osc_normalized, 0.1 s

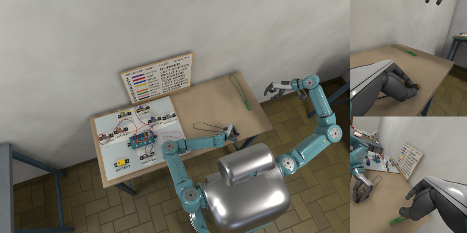R 474 -389 242, -4 31 -95, 75 64 18, 15, tips 15 26 124, 15 68 126, 7 44 74. L 390 -192 14, -25 -59 -77, -92 39 0, 4, tips 16 -33 124, 16 -59 126, 6 -45 63. Base. Camera 23 322 1356, 41 -12 -90, -33 -95 -2

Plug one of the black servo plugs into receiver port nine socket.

[0.000, 0.000, 0.000, 0.000, 0.000, 0.000, 0.69, 0.000, 0.000, 0.000, 0.000, 0.000, 0.000, 0.000, 0.000, 0.000, -0.001, 0.002, 0.024, 0.000, 0.000, 0.000, 1.00, -0.001, 0.012, 0.006, -0.004, -0.015, 0.007, 0.000, 0.000, 0.000, 0.000, 0.000, 0.000]
